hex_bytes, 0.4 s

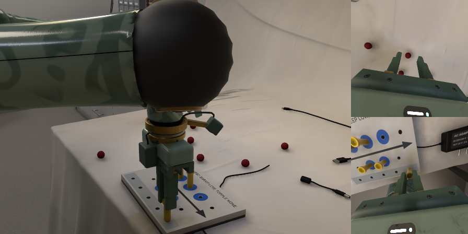R -14 362 582, 1 100 0, 45 0 -89, 17. L 57 366 1090, 23 96 12, 45 0 -89, 42. Base. Camera 1168, 0 34 94, 100 0 0

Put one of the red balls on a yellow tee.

9367716B5800800800E438008008008008008009DD800800800
